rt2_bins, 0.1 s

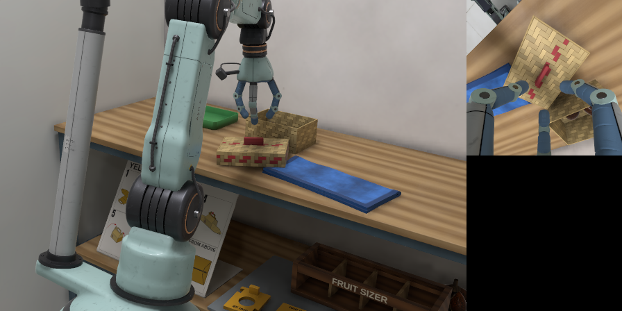R 412 79 118, 3 -6 -100, 90 44 0, 52, tips 0 -34 147, 29 17 146, -30 17 147. Base. Camera -813 -689 536, 78 53 -34, 57 -82 4

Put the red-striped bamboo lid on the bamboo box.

0 127 128 123 128 129 128 166 128 131 128 127 127 128 130 127 128 128 128 128
